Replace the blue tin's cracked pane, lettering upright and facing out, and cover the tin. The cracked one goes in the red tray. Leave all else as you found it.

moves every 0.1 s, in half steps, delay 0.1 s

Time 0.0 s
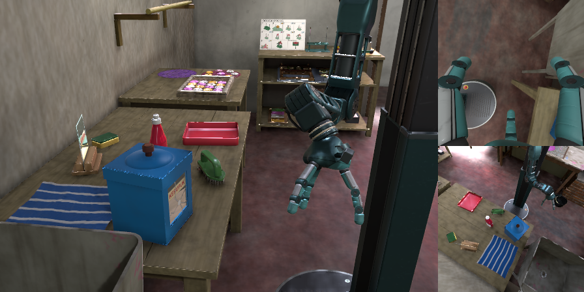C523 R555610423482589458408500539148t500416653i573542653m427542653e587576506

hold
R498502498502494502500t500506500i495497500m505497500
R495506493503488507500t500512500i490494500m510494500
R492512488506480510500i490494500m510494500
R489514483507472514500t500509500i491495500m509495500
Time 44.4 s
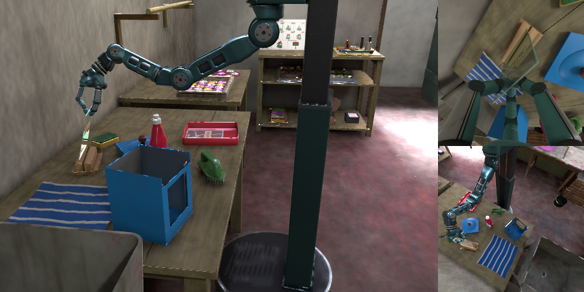C523 R378608588484594470596521518000t500489650i506503652m495503652e467579601

hold
hold
R500494500
R500484500e502488500
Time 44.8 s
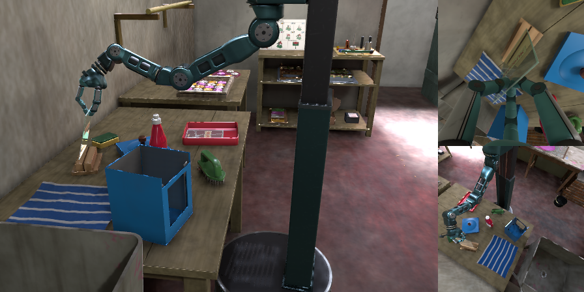C523 R378608588485594470596521518000t500489650i506503652m495503652e466579601

R500472500e502474500
R502460500e502464500
R502452500e500458500
R500450500e498456500
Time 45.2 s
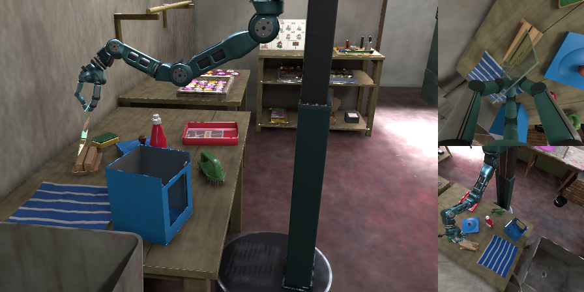C523 R378603588484594470596522518000t500489650i506503652m495503652e466574601

R500456500e500458500
R500460500e502460500
R500460500e502460500
R500460500e502460500
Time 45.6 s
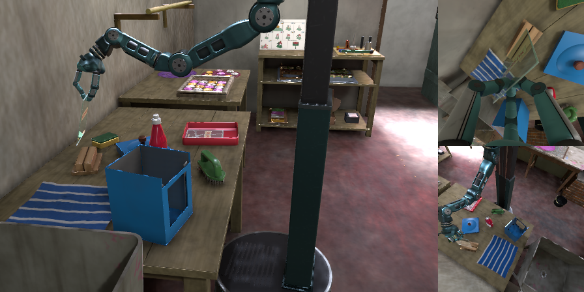C523 R378593588484594470596522518000t500489650i506503652m495503652e466564601

R502460500e502460500
R502458500e502460500
R500456500e500458500
R500456500e500458500
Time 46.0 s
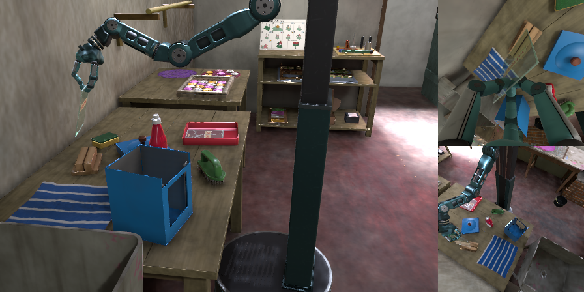C523 R378584588484594470596521518000t500489650i506503652m495503652e466555601

R500458500e500458500
R500460500e502460500
R500460500e500460500
R500462500e502462500
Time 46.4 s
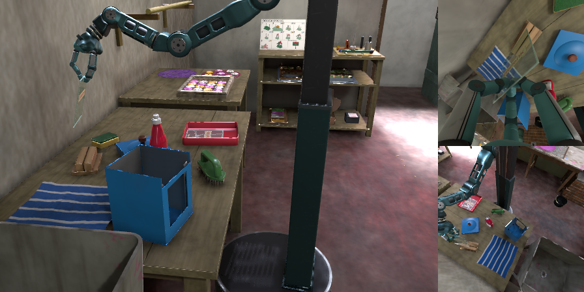C523 R378575588484594470596521518000t500489650i506503652m495503652e466546601

R500460500e502462500
R500460500e502462500
R500462500e502462500
R502472500e504466500
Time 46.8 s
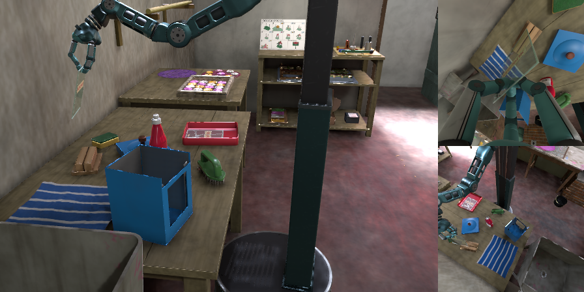C523 R378566588484594470596522518000t500489650i506503652m495503652e466538601

R502484500e504478500
R500494500
hold
hold
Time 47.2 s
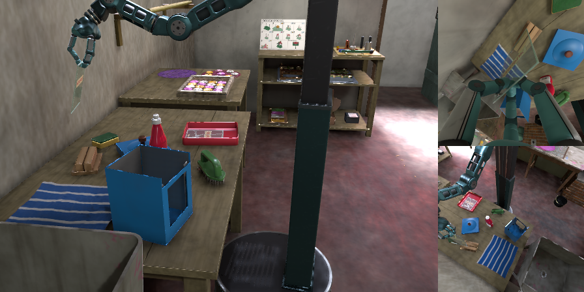C523 R379563588485594470596521518000t500489650i506503652m495503652e467533601

hold
hold
R502500496504492504500
R504502490508482506500
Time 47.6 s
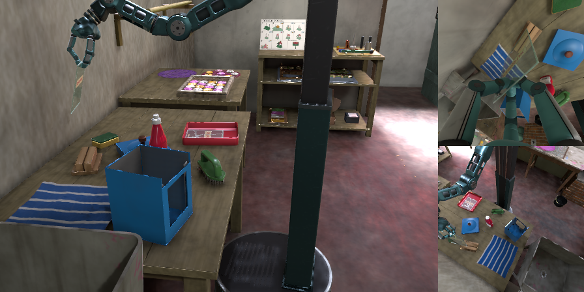C523 R378563588485594470596521518000t500489650i506503652m495503652e467533601

R506504482512474506500
R506506478514468506500
R506508478514464508500
R506508478514464508500
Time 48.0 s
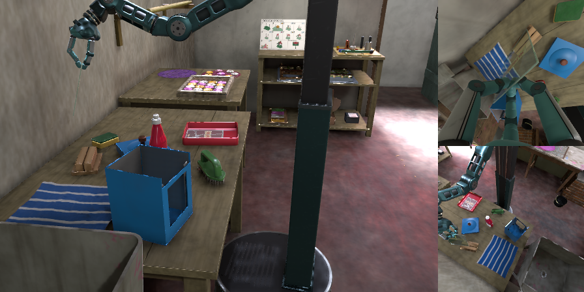C523 R379564585485596475590523536000t500489650i506503652m495503652e466533600

R506508478514464508500
R506506478514464508500
R506506478514464508500
R506508478514464508500
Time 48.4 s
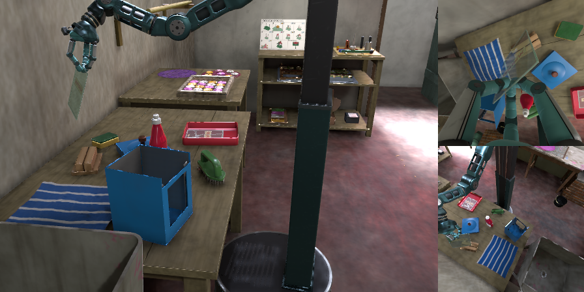C523 R381566580485597482573523564000t500490650i506503652m495503652e465532597

R506508478512464508500
R506508478512464508500
R508508480514464508500
R508508480514464508500
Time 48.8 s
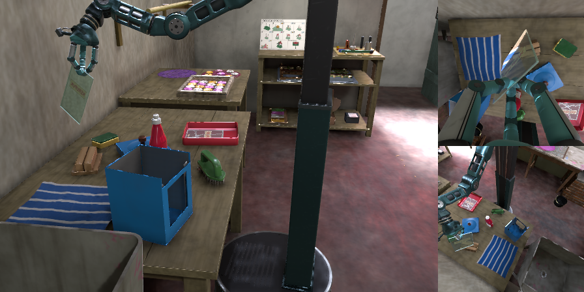C523 R382568575483598488552519584000t500490650i506503652m495503652e465531595

R508508478514464508500
R508508478512464508500
R506508478512464506500
R506508480514464506500
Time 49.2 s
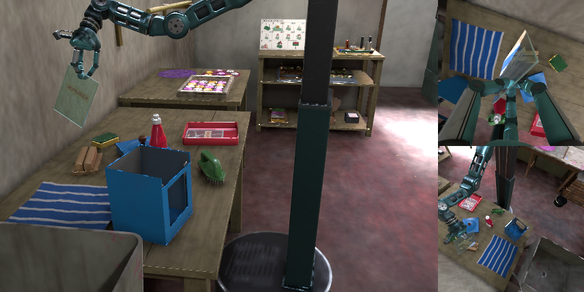C523 R383570572480598492529513595000t500490650i506503652m495503652e464530593

R508508480514464506500
R508508480514464506500
R508506478512464506500
R508508478512462506500
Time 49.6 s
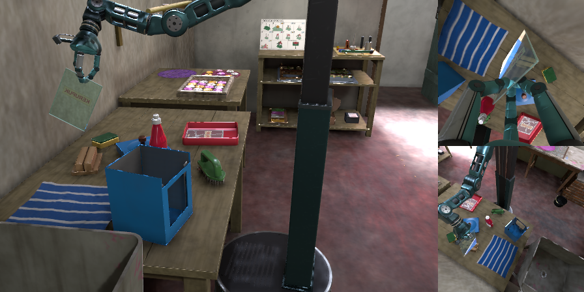C523 R384572567477597497502504600000t500490650i506503652m495503652e463528589

R508508478514462506500
R508508480514464506500
R508508478512464506500
R508506480512464506500
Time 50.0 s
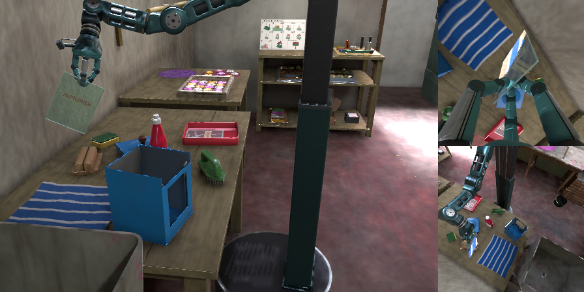C523 R386574562472596500472492596000t500490650i506503652m495503652e462525585

R510506478514464506500
R510506478514464506500
R510506478514464504500
R508506478514464504500
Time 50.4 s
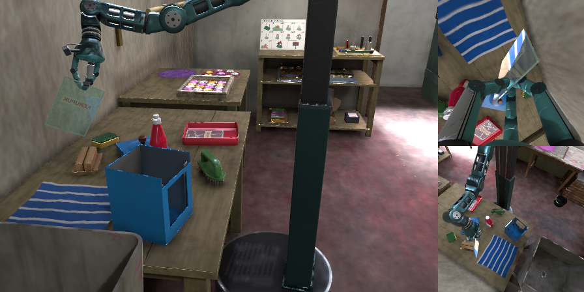C523 R388575558468595501450483585000t500490650i506503652m495503652e462524582

R508506478514464504500
R508506478514462504500
R510504478514462504500
R510504478514464504500
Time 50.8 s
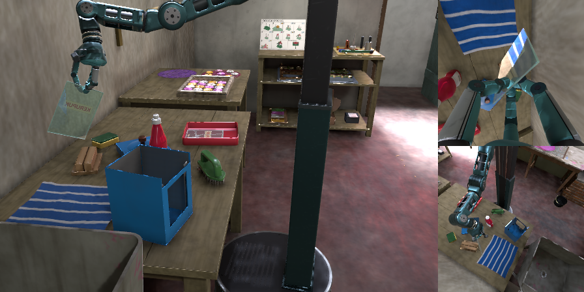C523 R390577553465594502428472563000t500490650i506503652m495503652e462520576

R510504478514464504500
R510504476514464504500
R510504476514464504500
R510502476516464504500
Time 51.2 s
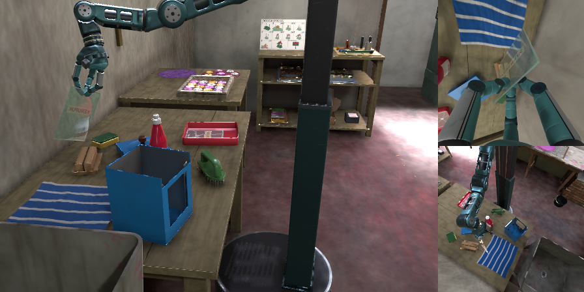C523 R391578548462592501416465541000t500490650i506503652m495503652e462519572

R510502476516464504500
R510502474516464504500
R510502476514464504500
R510498474514464504500
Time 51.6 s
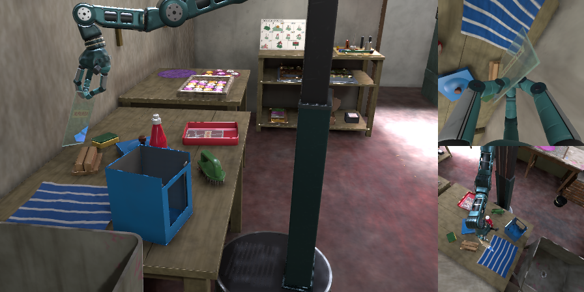C523 R393579543459591501410459513000t500490650i506503652m495503652e464518566

R510498474516464504500
R510498472516466502500
R512498472516466502500
R512496472516464504500
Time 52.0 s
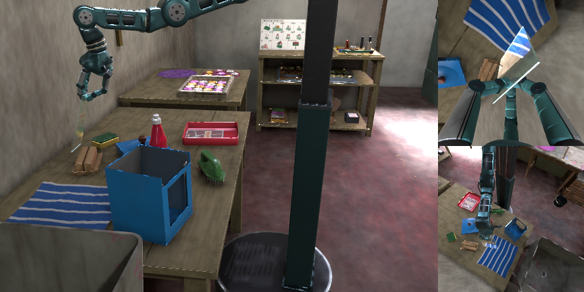C523 R395579537457590500411457484000t500490650i506503652m495503652e465516560

R512496470518464504500
R512494470518466502500
R512492468518466502500
R514492468518464502500
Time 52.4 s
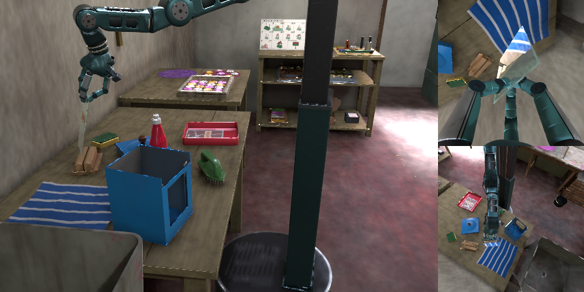C523 R398577530455589500422460452000t500490650i506503652m495503652e469515553

R514488466516464502500
R514486466516464502500
R516484464518466504500
R518484462518466504500
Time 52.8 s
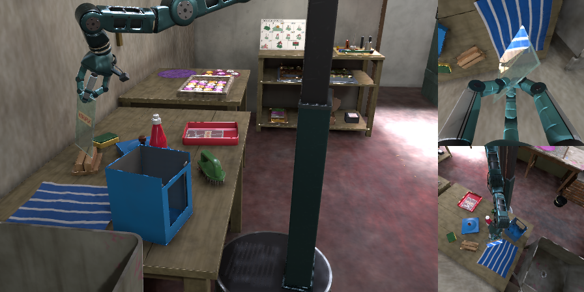C523 R401575523453589498439466429000t500490650i506503652m495503652e473516547

R518482458518464502500
R518480456518464502500
R520478452518464502500
R520476450516466504500
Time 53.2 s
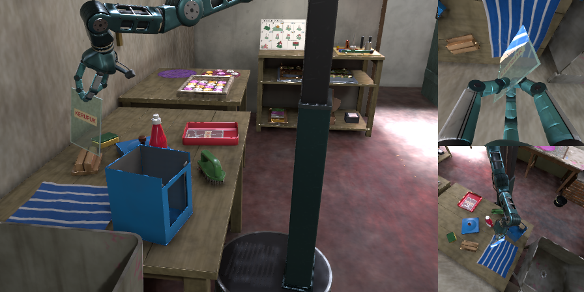C523 R404572515453588498458475413000t500490650i506503652m495503652e476515542

R522474448514464504500
R524476446514464504500
R526476442514464504500
R528474438512462504500
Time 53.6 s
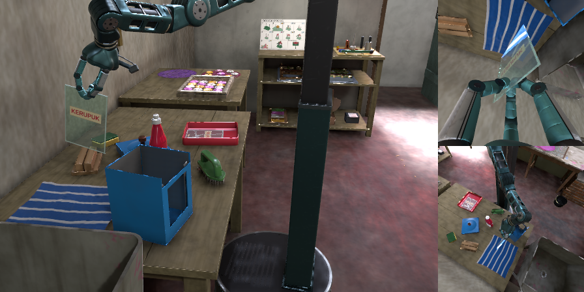C523 R409567503451587495483485403000t500490650i506503652m495503652e481514535

R534474434510462504500
R538476432510462502500
R544478432508462502500
R550478432506462502500
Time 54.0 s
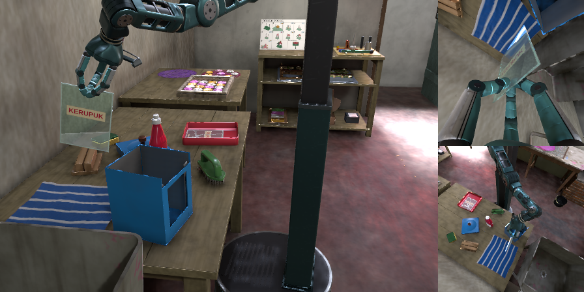C523 R416561489452587489511493401000t500490650i506503652m495503652e488514529

R560484434506460500500
R568486438504460500500
R576492448504460498500
R580496458504462496500
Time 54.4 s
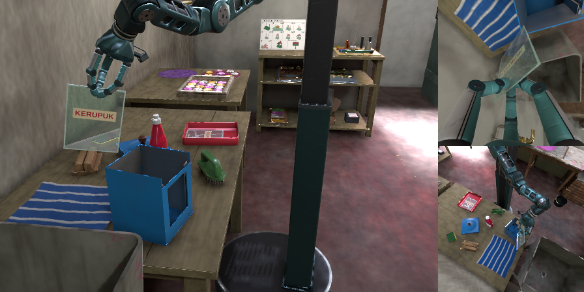C523 R429558475456587479540498408000t500490650i506503652m495503652e496519525

R582500474506462494500
R582502488506462494500
R582506504506462492500
R578510516508462492500
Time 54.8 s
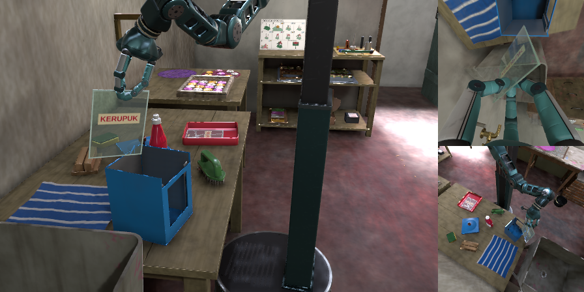C523 R447557468467590472564499423000t500490650i506503652m495503652e505530525

R570512528508462492500
R562514534508464492500
R548514532506470492500
R534512526506476494500
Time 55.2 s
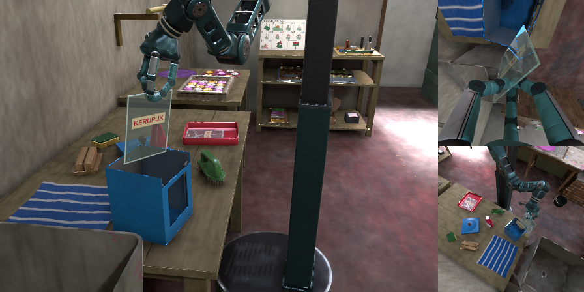C523 R462560473480593469583499444000t500490650i506503652m495503652e512543531

R518506516504486496500
R506502506
hold
R500502500
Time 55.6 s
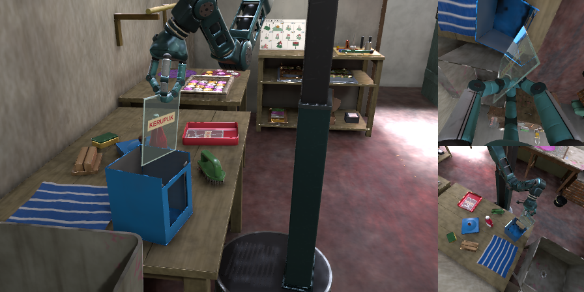C523 R467562477487594470589498454000t500490650i506503652m495503652e513547534

R500500500500500500500
hold
R502500502500498500500
R508502510500494496500
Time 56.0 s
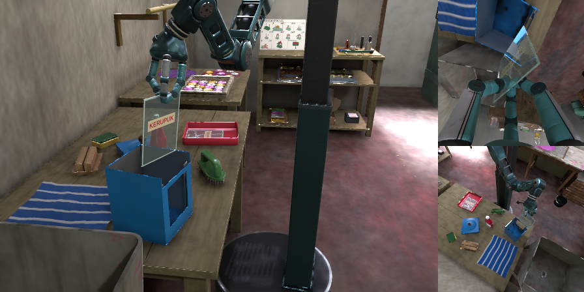C523 R467562477487595470589498454000t500490650i506503652m495503652e513547534

R512506518500490492500
R512510520498486492500
R512510516498484492500
R510512514500484490500
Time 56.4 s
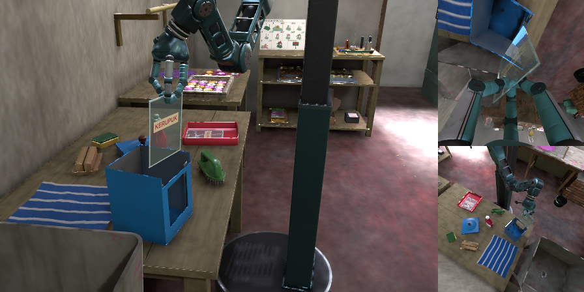C523 R470564480493595469591494460000t500490650i506503652m495503652e513549537

R506512510500486490500
R502514504500488492500
R502518500500492494500
R500520500
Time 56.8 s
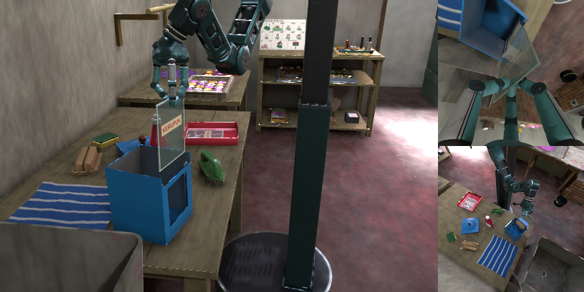C523 R471567481503595469595487471000t500490650i506503652m495503652e511551540

R500522502
R500522502498500500500
R500522502
R500516502
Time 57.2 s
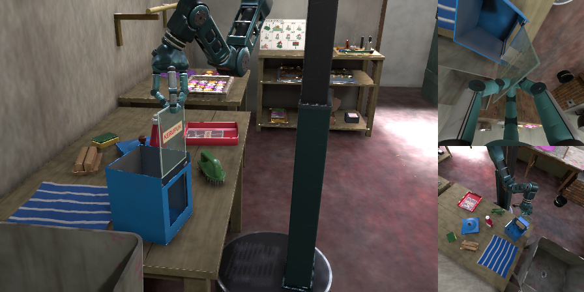C523 R471571482505595468595486471000t500490650i506503652m495503652e512553541

R500506500
hold
hold
hold
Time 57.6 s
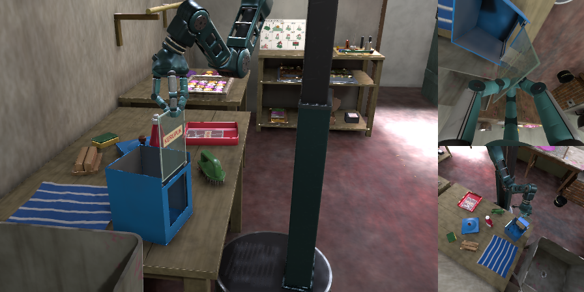C523 R471573482505595468595486471000t500490650i506503652m495503652e512554542

hold
R500502500
R500504500
R500506500502498498500
R500506500
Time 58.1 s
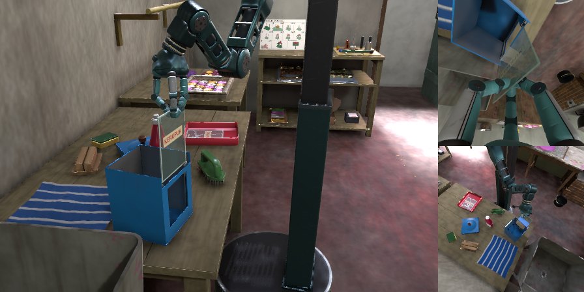C523 R471574482505595468595486471000t500490650i506503652m495503652e512554542

R500506500
R500510502
R500514502
R500514500
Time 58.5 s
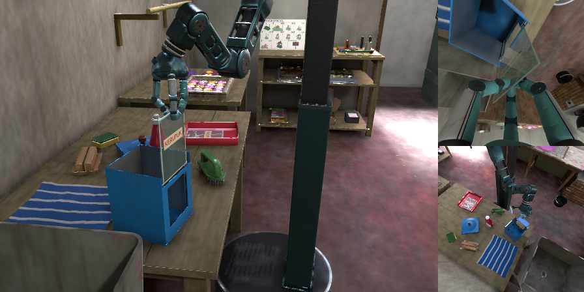C523 R471576482506595469595485472000t500490650i506503652m495503652e512555543

R500508500
hold
hold
hold
R500524500
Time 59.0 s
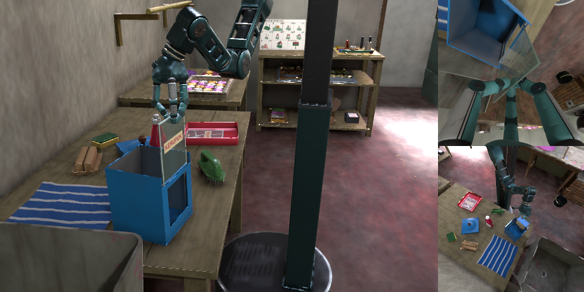C523 R471578482506595469595485472000t500490650i506503652m495503652e513555544

R500548500
R502564500
R502566500
R500568500
